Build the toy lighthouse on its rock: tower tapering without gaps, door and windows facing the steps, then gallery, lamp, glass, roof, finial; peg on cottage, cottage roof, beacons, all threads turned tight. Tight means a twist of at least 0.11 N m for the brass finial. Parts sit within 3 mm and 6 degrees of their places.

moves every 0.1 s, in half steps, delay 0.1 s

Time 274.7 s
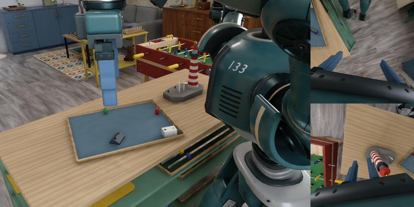C527 R585581607500600500461500408027e583543533 L482547358499600500507500400110e533506304

B471480457
B483487473
hold
hold
hold
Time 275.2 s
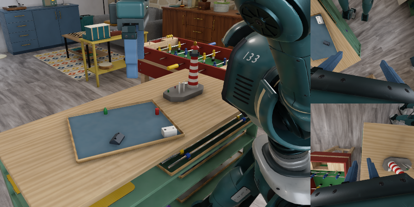C527 R625582613499600500449499414027e612543541 L489547381499600500494500400110e532505320

hold
hold
hold
hold
hold
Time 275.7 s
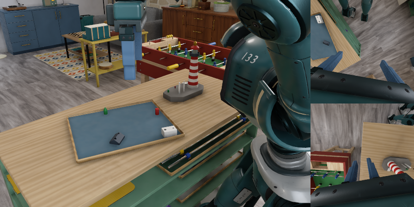C527 R623581613500600500449500414027e611543541 L488547380499600500494500400110e532506320

hold
R486498484500502498540
R472496466500506498540
R464494451498508498540
R449492439498510498532e560498453
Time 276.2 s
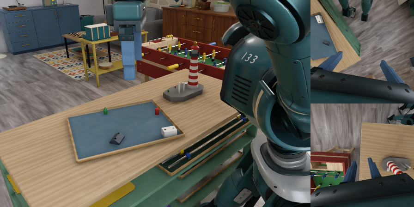C527 R620581610501600500448501415037e618545537 L488547380499600500494500400110e532506320

R435492424497510496500e557488448
R428494413497512496500e548490453
R426498411497514496500e537496462
R424504412496514498500
R424510412494514497500
